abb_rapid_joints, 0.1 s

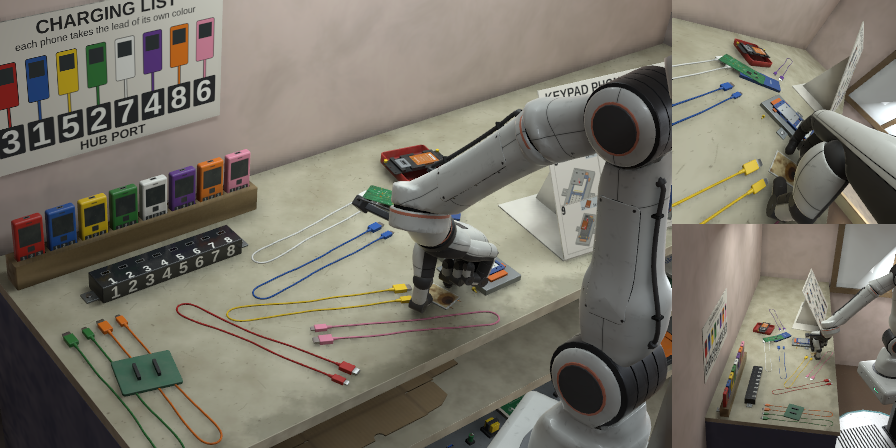R joints 15 2 138 -69 57 105, 401 -227 -2, -1 -1 -100, -10 -99 1, 28, tips 24 33 155, 23 101 156, 9 63 92, -14 60 82, -31 59 74. Torso joints 422. Camera -144 1156 1139, 39 -72 -57, -85 -52 8
MoveAbsJ [14.9,1.9,137.6,-68.9,56.9,105.5], vmax, fine, tool0;
g_MoveTo 27.5;
Set_thumb [23.6,33.1,154.9];
Set_index [23.3,100.5,156.1];
Set_middle [8.8,63.2,92.1];
Set_ring [-14.1,59.8,82.0];
Set_little [-30.8,58.6,74.2];
Set_torso [421.6];

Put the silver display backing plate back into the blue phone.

MoveAbsJ [15.0,1.4,137.5,-68.6,57.3,104.7], vmax, fine, tool0;
g_MoveTo 28.4;
Set_thumb [23.1,32.1,154.9];
Set_index [22.7,101.8,156.2];
Set_middle [8.8,62.7,92.7];
Set_ring [-14.3,59.7,82.6];
Set_little [-30.1,58.4,74.6];
